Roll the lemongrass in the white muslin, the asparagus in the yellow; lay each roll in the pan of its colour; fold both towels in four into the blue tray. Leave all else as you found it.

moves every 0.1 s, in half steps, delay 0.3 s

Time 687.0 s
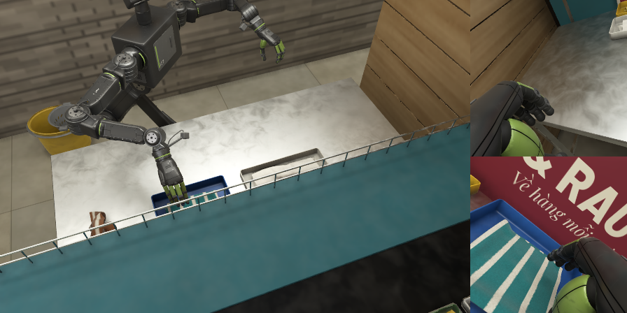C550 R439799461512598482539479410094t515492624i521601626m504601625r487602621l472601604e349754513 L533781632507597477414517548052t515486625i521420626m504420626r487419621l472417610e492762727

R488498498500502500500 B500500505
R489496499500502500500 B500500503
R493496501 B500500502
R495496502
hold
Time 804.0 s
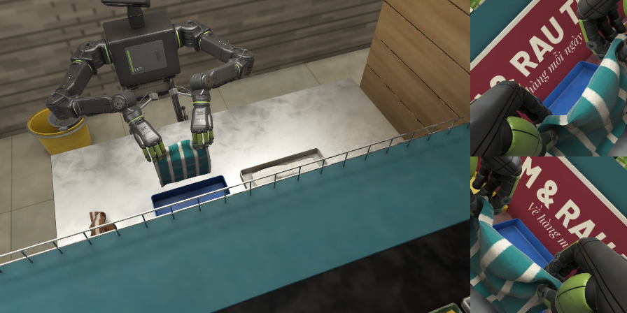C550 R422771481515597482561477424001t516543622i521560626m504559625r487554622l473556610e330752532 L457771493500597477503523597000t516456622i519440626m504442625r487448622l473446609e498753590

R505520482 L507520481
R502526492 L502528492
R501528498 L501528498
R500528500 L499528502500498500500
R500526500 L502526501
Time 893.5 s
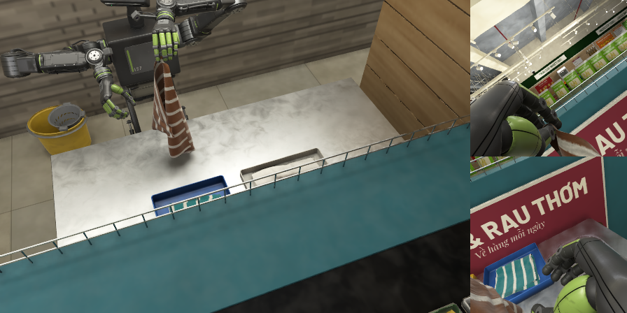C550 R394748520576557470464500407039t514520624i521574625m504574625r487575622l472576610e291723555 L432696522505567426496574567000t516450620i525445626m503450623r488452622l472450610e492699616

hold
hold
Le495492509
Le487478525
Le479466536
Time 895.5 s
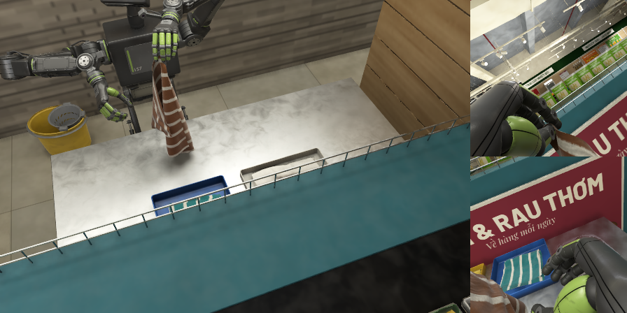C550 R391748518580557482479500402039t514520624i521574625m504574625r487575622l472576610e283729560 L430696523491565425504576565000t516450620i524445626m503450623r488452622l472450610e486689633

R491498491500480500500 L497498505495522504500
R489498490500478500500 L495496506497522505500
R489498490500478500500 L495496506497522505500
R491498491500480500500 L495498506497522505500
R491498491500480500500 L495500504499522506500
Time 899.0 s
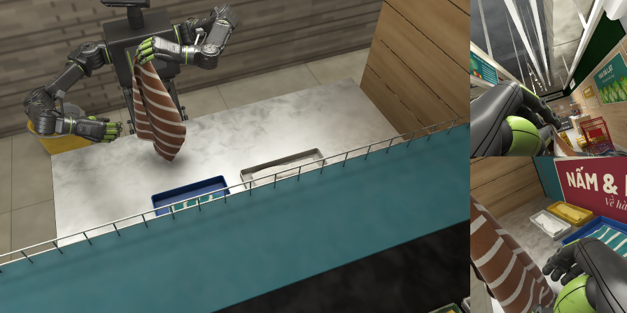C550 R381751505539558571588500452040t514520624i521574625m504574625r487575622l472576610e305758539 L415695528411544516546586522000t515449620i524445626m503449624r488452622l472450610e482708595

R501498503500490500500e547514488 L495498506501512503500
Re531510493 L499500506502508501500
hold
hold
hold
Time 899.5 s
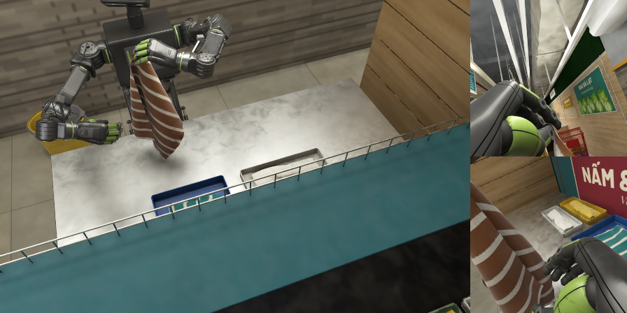C550 R381752504531557576593500463040t514520624i521574625m504574625r487575622l472576610e319765534 L413695528414541530547587516000t515449620i524445626m503449624r488452622l472450610e475712587

hold
hold
hold
hold
hold
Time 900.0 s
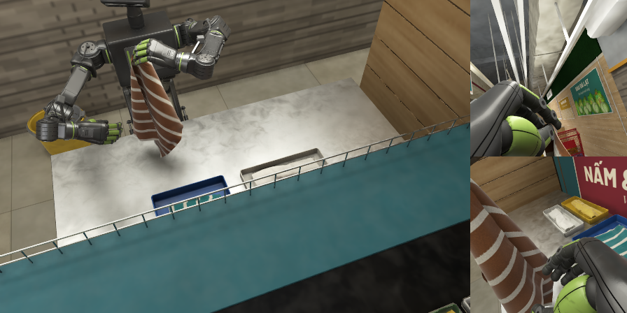C550 R381752504530557576593500463040t514520624i521574625m504574625r487575622l472576610e321766534 L413695528414541532547587516000t515449620i524445626m503449624r488452622l472450610e474713586

hold
hold
hold
hold
hold
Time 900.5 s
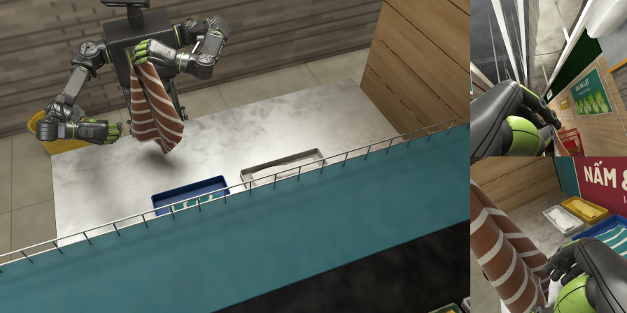C550 R381752504530557576593500463040t514520624i521574625m504574625r487575622l472576610e321766534 L413695528414541532547587516000t515449620i524445626m503449624r488452622l472450610e474713586

hold
hold
hold
hold
hold
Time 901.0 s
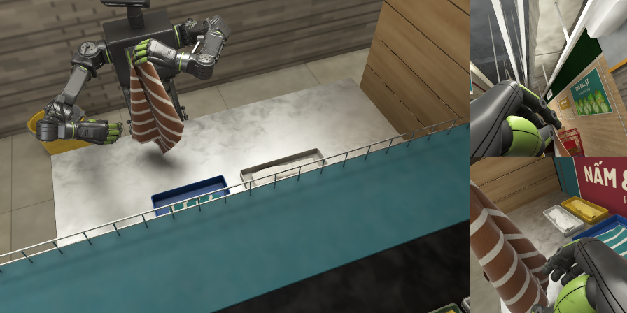C550 R381752504530557576593500463040t514520624i521574625m504574625r487575622l472576610e321766534 L413695528414541532547587516000t515449620i524445626m503449624r488452622l472450610e474713586

hold
hold
hold
hold
hold
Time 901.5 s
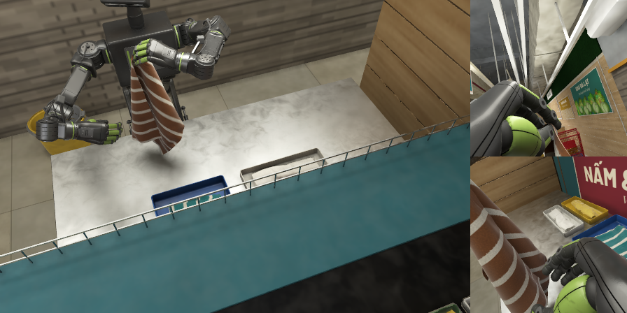C550 R381752504530557576593500463040t514520624i521574625m504574625r487575622l472576610e321766534 L413695528414541532547587516000t515449620i524445626m503449624r488452622l472450610e474713586

hold
hold
hold
hold
hold
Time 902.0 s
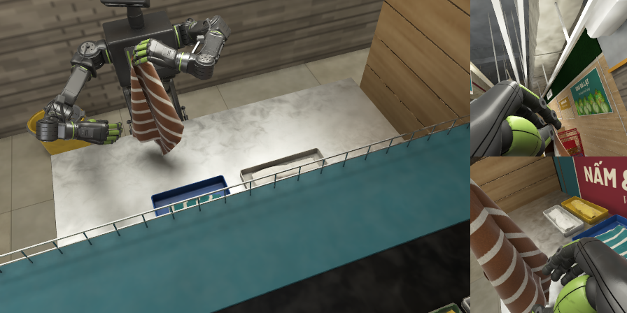C550 R381752504530557576593500463040t514520624i521574625m504574625r487575622l472576610e321766534 L413695528414541532547587516000t515449620i524445626m503449624r488452622l472450610e474713586

R503498508500506500500 L505498503498498499500
R504498513500512500500 L510496498498494499500
R506496519500516500500 L513496496497492501500
R506496523500520500500 L515498497497492501500
R508498524500524500500 L517498493496490498500
R508498527500526500500 L521498491496488498500
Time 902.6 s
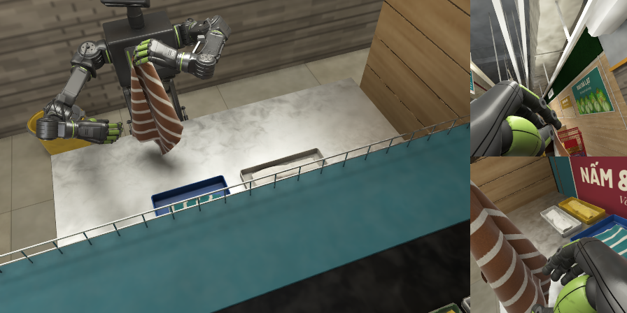C550 R381752505533557575591500459040t514520624i521574625m504574625r487575622l472576610e318768535 L414695528414541530547586517000t515449620i524445626m503449624r488452622l472450610e475713587

R508498529500528500500 L521498491496488498500
R508498529500528500500 L521498491496488498500
R509498530500528500500 L521498491496488500500
R510498528500528500500 L521498491496488500500
R510498528500528500500 L521498491498488499500
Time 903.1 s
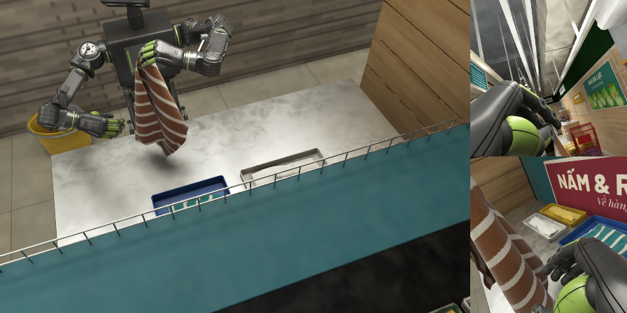C550 R383752510549557566580501440040t514520624i521574625m504574625r487575622l472576610e308774540 L418695524412543521546586519000t515449620i524445626m503449624r488452622l472450610e477712588

R509498530500528500500 L521498491498488499500
R509498530500526500500 L521498491496490498500
R509496530498526499500 L521498491496488498500
R508498527500526500500 L518498491496488498500
R508498524500522500500 L516496495496490498500
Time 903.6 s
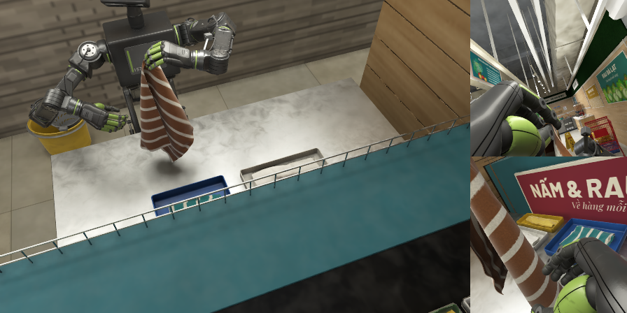C550 R386752517564557551562500421040t514520624i521574625m504574625r487575622l472576610e297777547 L423695520411544510545587522000t515449620i524445626m503449624r488452622l472450610e480712590

R508498520500518500500 L512498495498492499500
R506498514500514500500 L511498497
R504498509 L507498499498498499500
R502498505
L500498504
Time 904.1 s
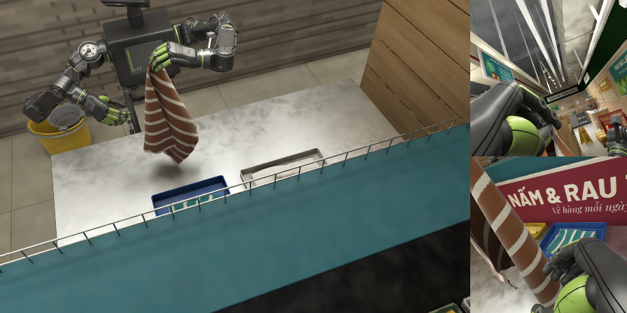C550 R389752522575557534542500409040t514520624i521574625m504574625r487575622l472576610e290776552 L428695516411545500544587524000t515449620i524445626m503449624r488452622l472450610e482712592

hold
hold
hold
hold
hold
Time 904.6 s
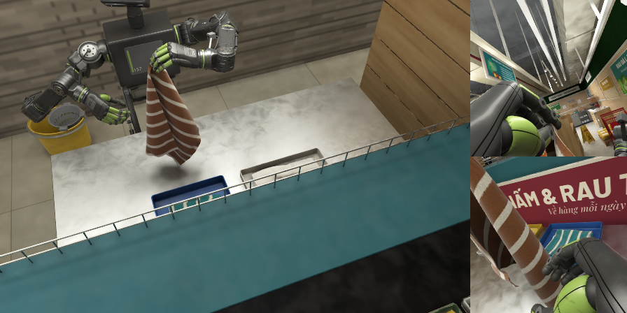C550 R389752523575557533540500408040t514520624i521574625m504574625r487575622l472576610e289775552 L428695516411546499544586523000t515449620i524445626m503449624r488452622l472450610e482712592

hold
hold
hold
hold
hold
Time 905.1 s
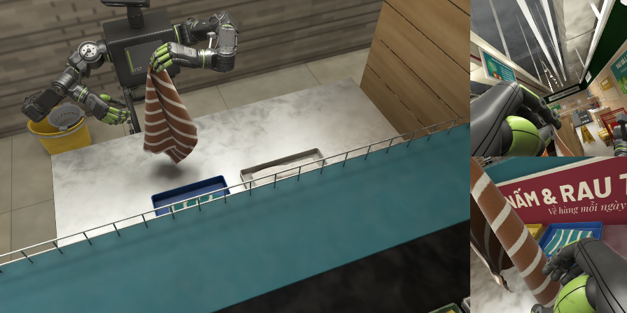C550 R389752523575557533540500409040t514520624i521574625m504574625r487575622l472576610e289775552 L428695516411546499544587523000t515449620i524445626m503449624r488452622l472450610e482712592

hold
hold
hold
hold
hold
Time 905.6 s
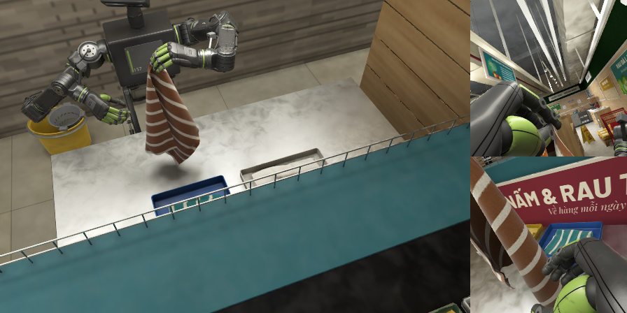C550 R389752523575557533540500409040t514520624i521574625m504574625r487575622l472576610e289775552 L428695516411546499544587523000t515449620i524445626m503449624r488452622l472450610e482712592

hold
hold
hold
hold
hold
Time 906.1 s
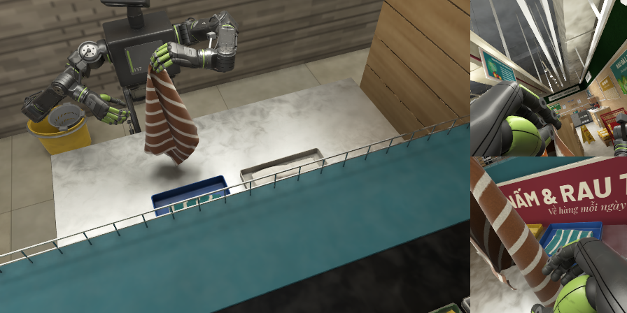C550 R389752523575557533540500409040t514520624i521574625m504574625r487575622l472576610e289775552 L428695516411546499544587523000t515449620i524445626m503449624r488452622l472450610e482712592

hold
hold
hold
hold
hold
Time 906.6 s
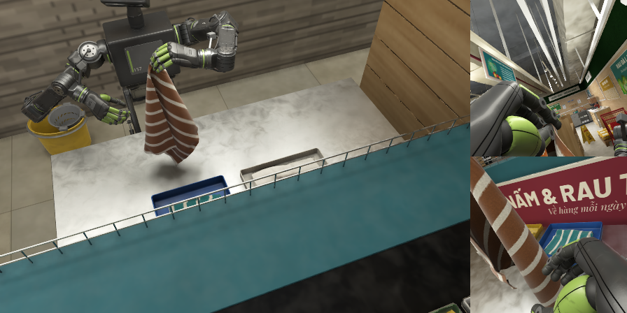C550 R389752523575557533540500409040t514520624i521574625m504574625r487575622l472576610e289775552 L428695516411546499544587523000t515449620i524445626m503449624r488452622l472450610e482712592

hold
hold
hold
hold
hold
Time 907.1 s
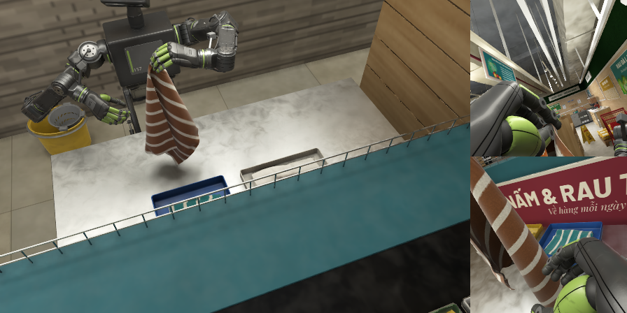C550 R389752523575557533540500409040t514520624i521574625m504574625r487575622l472576610e289775552 L428695516411546499544587523000t515449620i524445626m503449624r488452622l472450610e482712592

hold
R503498504
R508498506499506502500
R514500512499512502500t501501500r500499500
R524500519500520500500i500499500
R531500523500528500500i499500500l500499500
R534502527500530500500t500505500i500498500m500499500
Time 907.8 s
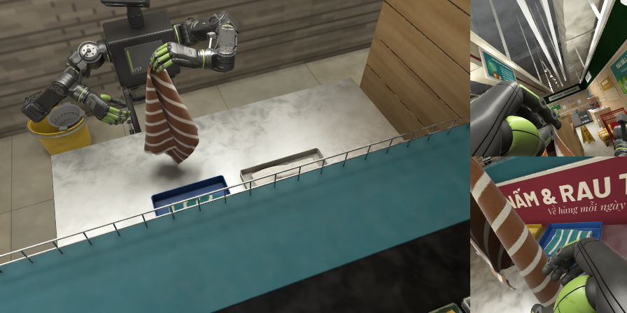C550 R389752523575557532539500408040t514520624i521574625m504574625r487575622l472576610e290775552 L428695516411546499544586523000t515449620i524445626m503449624r488452622l472450610e482712592

R534502527499530502500t499500500i500501500m499500500r500499500
R534502525500530500500t500505500i500497500m500498500
R533500524500530500500t500498500i500499500m500499500
R527500521500524500500
R519498515498516499500
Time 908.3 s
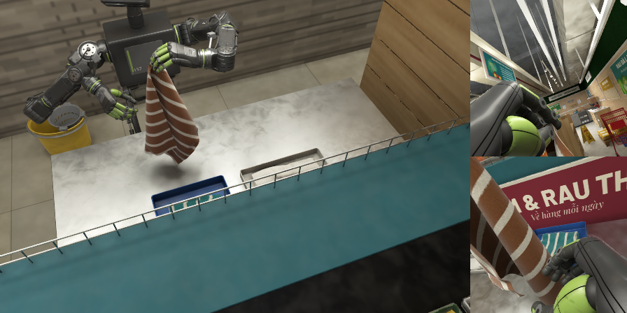C550 R398753528581558511513500401036t515522624i521573625m504573625r487573622l472575610e297773546 L428695516411546499544587523000t515449620i524445626m503449624r488452622l472450610e482712592

R509498509t500499500
R502498505500502500500
hold
R501498503
hold
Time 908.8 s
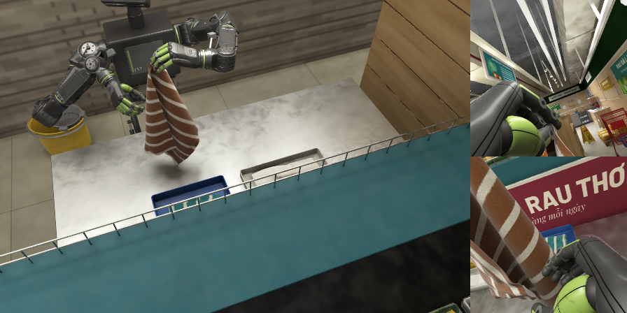C550 R403753531582558498498500400036t515521624i521572625m504572625r487573622l472575610e305771540 L428695516411546499544587523000t515449620i524445626m503449624r488452622l472450610e482712592

hold
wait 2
R504500500500496500500
R510502498500494500500
R516504495500492500500
R521506495500490500500
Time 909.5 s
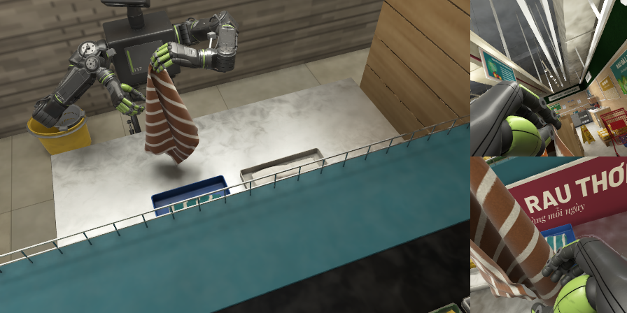C550 R403753531582558498497500400036t515521624i521572625m504572625r487573622l472575610e306771540 L428695516411546499544587523000t515449620i524445626m503449624r488452622l472450610e482712592

R523508494500488500500
R525508495500486500500
R527510496500488500500
R525512500500492500500
R526514502500496500500
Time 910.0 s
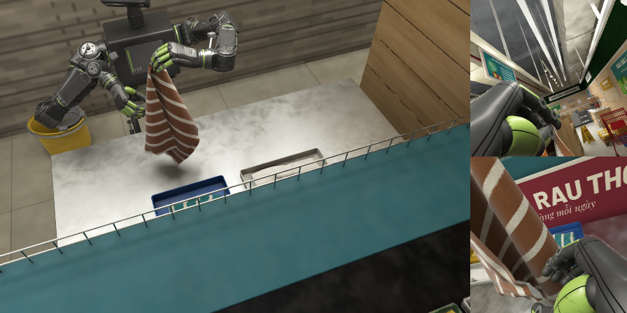C550 R408755530582558505506500400036t515521624i521572625m504572625r487573622l472575610e307773540 L428695516411546499544587523000t515449620i524445626m503449624r488452622l472450610e482712592

R525514504500496500500
R524512506
R524514506498498499500
R522514505
R520512506501498498500
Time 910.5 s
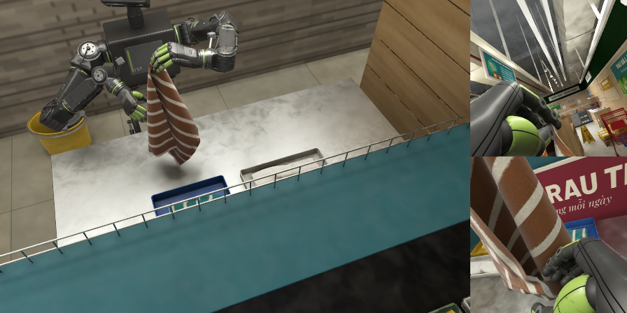C550 R415759529581558511513500401036t515521624i521572625m504572625r487573622l472575610e311777540 L428695516411546499544587523000t515449620i524445626m503449624r488452622l472450610e482712592

R515508506
R512504504
R507500504
hold
hold
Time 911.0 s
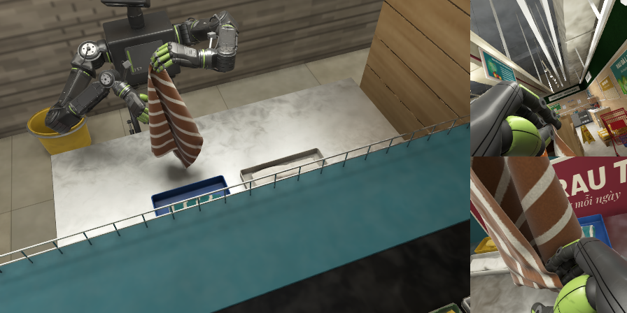C550 R420763530581557512515500401036t515521624i521572625m504572625r487573622l472575610e315779539 L428695516411546499544587523000t515449620i524445626m503449624r488452622l472450610e482712592

hold
hold
hold
hold
hold
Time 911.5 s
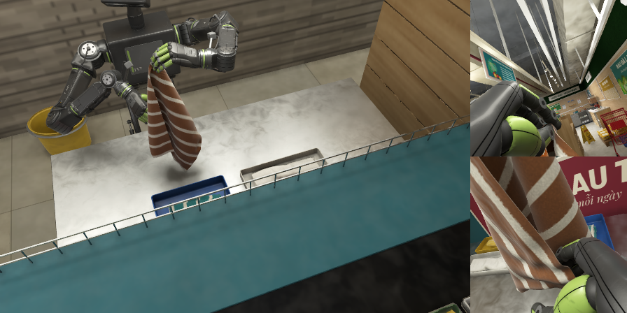C550 R421763530581557512515500401036t515521624i521572625m504572625r487573622l472575610e316780539 L428695516411546499544587523000t515449620i524445626m503449624r488452622l472450610e482712592

hold
hold
hold
Rt500502500i500499500m500498500r500498500l500498500
Rt500505500i500498500m500499500r500494500l500494500
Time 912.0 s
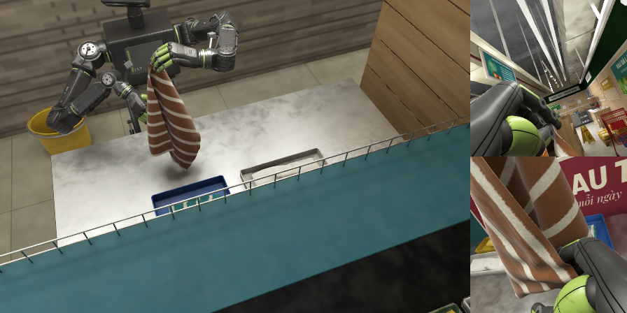C550 R421763530581557512515500401036t515521624i521572625m504572625r487573622l472575610e316780539 L428695516411546499544587523000t515449620i524445626m503449624r488452622l472450610e482712592

Rt500502500m500498500r500498500l500499500
R498500504t500506499i500497500m500498500r500496500l500495500
Rt500501500i500498500l500498500
R498498504t500503500i500496500m500495500r500497500l500496500
R496498503499498502500t500501500i500499500m500499500r500497500l500497500
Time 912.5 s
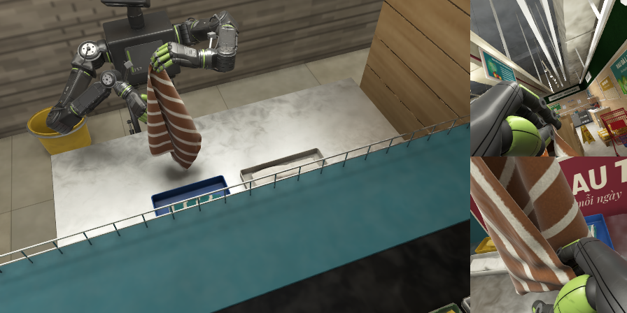C550 R421763530581557512515500401032t515524624i521570625m504571625r487569622l472571610e316780539 L428695516411546499544587523000t515449620i524445626m503449624r488452622l472450610e482712592

R496498503t501510498i500495499m500497499r500497500l500496500
Rt500503500i500496500m500495500r500497500
R498496504t500502501m500496501
Rt499500501i500497500m500496500r500498500l500498499
Rt500502500i500498500m500499500r500495500l500495499
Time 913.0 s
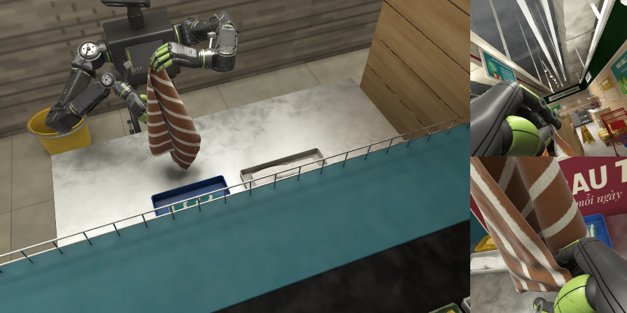C550 R421763530581558513516500401022t515530624i521566625m504567625r487564622l472566610e315779539 L428695516411546499544587523000t515449620i524445626m503449624r488452622l472450610e482712592

Rt501512496i500493498m500496498r500495500l500495500
Rt500502500i500501500m500499500
Rt500507498i500497499m500498499l500498500
Rt501512496i500494498m500497499r500499500
Rt500497501i500502501m500501501
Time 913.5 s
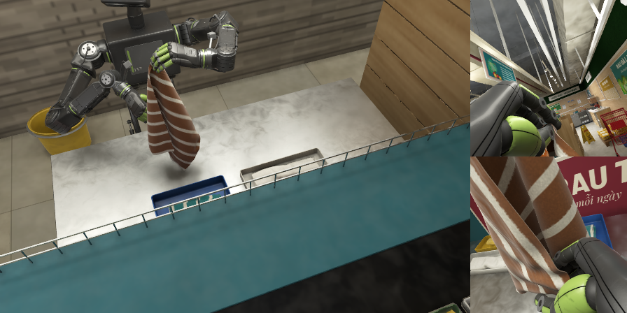C550 R420763530581558513516500401011t516535623i521560625m504561625r487559622l472561609e315779539 L428695516411546499544587523000t515449620i524445626m503449624r488452622l472450610e482712592

Rt499490503i500504502m500501501r500504500l500503500
Rt499489503l500504500
Rt500495501
Rt500499500
hold
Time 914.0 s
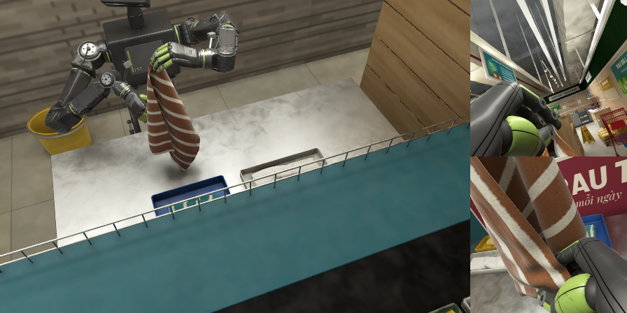C550 R420763530581558513516500401008t515537623i521560625m504560625r487558622l472560609e315779539 L428695516411546499544587523000t515449620i524445626m503449624r488452622l472450610e482712592

hold
hold
hold
hold
hold
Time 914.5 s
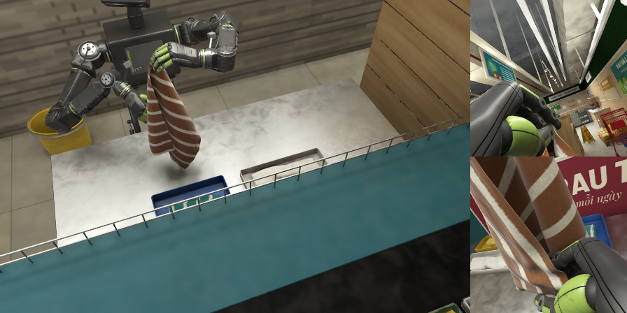C550 R420763530581558513516500401013t515533624i521561626m504560625r487561622l472563609e315779539 L428695516411546499544587523000t515449620i524445626m503449624r488452622l472450610e482712592

hold
hold
hold
R498498504
R496496503
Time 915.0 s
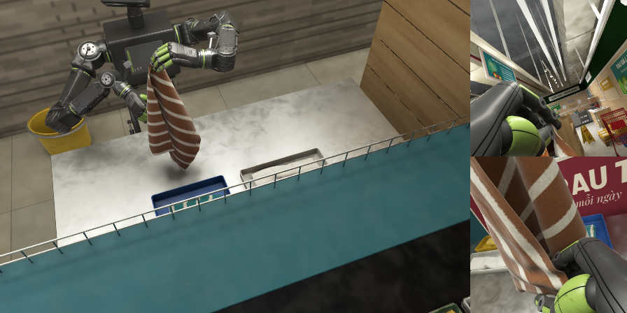C550 R420763530581558513516500401013t515533624i521561626m504560625r487561622l472563609e315779539 L428695516411546499544587523000t515449620i524445626m503449624r488452622l472450610e482712592

R493494501
R491492500
R490492502500502500500
R492494503
R495494502
R496494503
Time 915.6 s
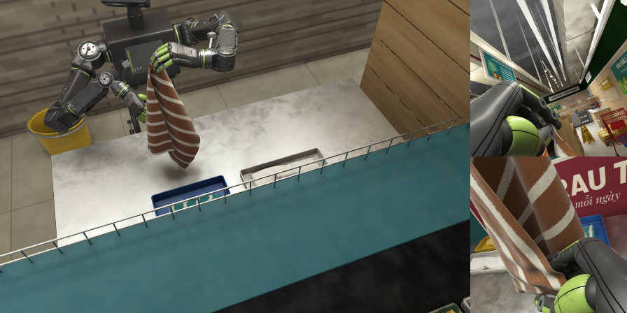C550 R419762530581558513516500401013t515533624i521561626m504560625r487561622l472563609e314779539 L428695516411546499544587523000t515449620i524445626m503449624r488452622l472450610e482712592

R497496501
R499498502
hold
hold
hold
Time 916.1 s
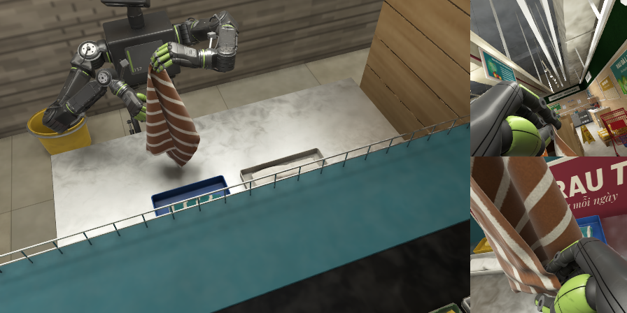C550 R418761530581558512515500401013t515533624i521561626m504560625r487561622l472563609e313778539 L428695516411546499544587523000t515449620i524445626m503449624r488452622l472450610e482712592

hold
hold
hold
Rt500501500i500498500r500494500l500494500
Rt501507499i500496499m500499500
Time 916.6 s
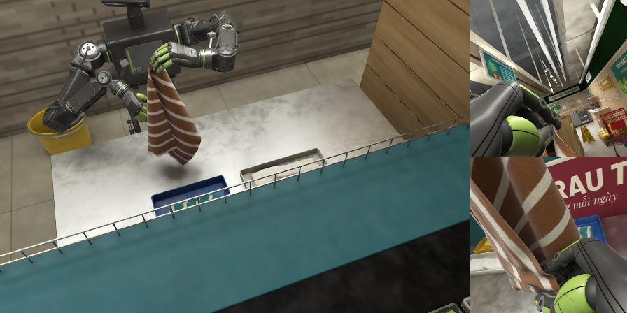C550 R418761530581558512515500401013t515533624i521561626m504560625r487561622l472563609e313778539 L428695516411546499544587523000t515449620i524445626m503449624r488452622l472450610e482712592

Rt500502500i500498500m500499500
Rt501509497i500495498m500497499r500497500l500498500
Rt500499500i500499500m500500501
Rt501508498i500496499m500498500
Rt501516494i499492497m500496498
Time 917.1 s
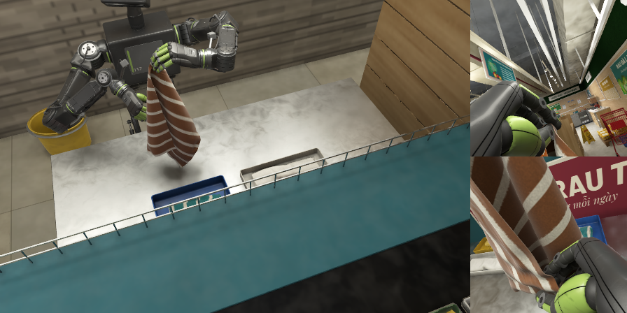C550 R418761530581558512515500401007t515537624i521558625m504559625r487555622l472557609e313778539 L428695516411546499544587523000t515449620i524445626m503449624r488452622l472450610e482712592

Rt502522490i499488495m500493496l500499500
Rm500494498r500499500l500498500
Rt502518492m501496499
Rt503523488i499485494m501495498r500499500
Rt504525487i499483493m501494497r500498500l500499500
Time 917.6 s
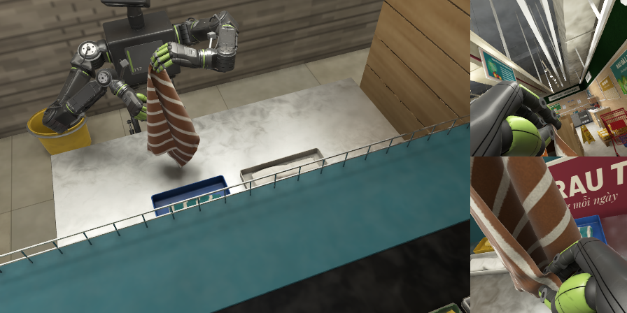C550 R418761530581558512515500401000t516544621i521555624m504555623r487554622l472556609e313778539 L428695516411546499544587523000t515449620i524445626m503449624r488452622l472450610e482712592

hold
Rm500493497l500499500
Rt503525486i499482492l500499500
Rr500499500
Rl500499500
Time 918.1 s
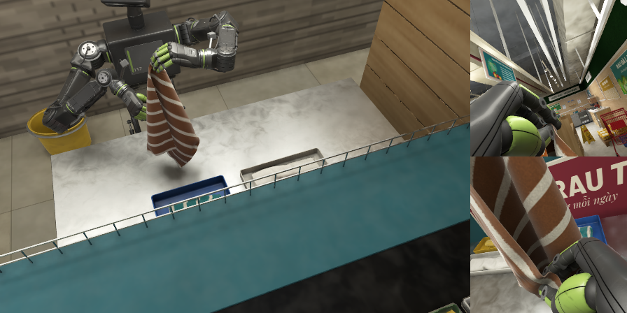C550 R418761530581558512515500401000t516546622i521556625m505554624r487551622l472554609e313778539 L428695516411546499544587523000t515449620i524445626m503449624r488452622l472450610e482712592

hold
Rt503524487
hold
Rm500493497
hold
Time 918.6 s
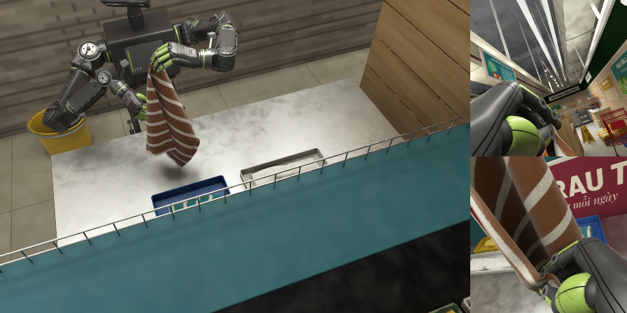C550 R418761530581558512515500401000t516547621i524555625m504554624r487551622l472553609e313778539 L428695516411546499544587523000t515449620i524445626m503449624r488452622l472450610e482712592

Rl500499500
Ri496482492m501493497r500499500
hold
hold
Rt503524486
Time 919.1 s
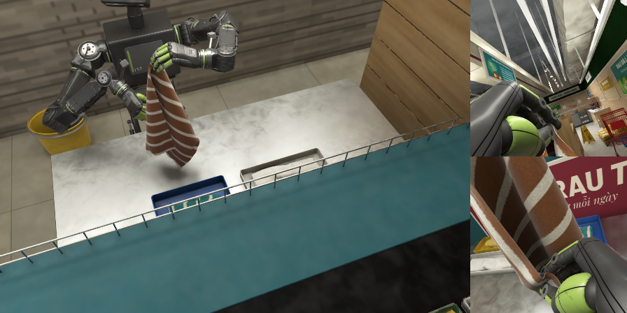C550 R418761530581558512515500401000t516548621i524555625m503553624r487550622l472552609e313778539 L428695516411546499544587523000t515449620i524445626m503449624r488452622l472450610e482712592

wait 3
R495492497497498501500 L503498504500494500500
R488486494495498502500 L506498505500488500500
R483482489493496505500 L510498507499484497500
R479478484491494509500 L511498508498480495500
R476472481488494510500 L512496506498476495500
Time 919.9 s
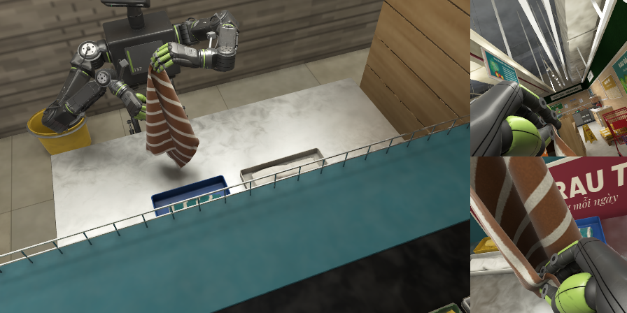C550 R417761529580558512516499401000t516548621i525554625m504553624r487550622l472552609e312778539 L429695516411546496544587525000t515449620i524445626m503449624r488452622l472450610e482711593

R473470479488494510500 L512496506498474495500
R473470479488494510500 L514498507497472494500
R473472479488494510500 L514498507497472492500
R478474482489494508500 L515498506499474493500
R481480485490496506500 L515498506499474493500
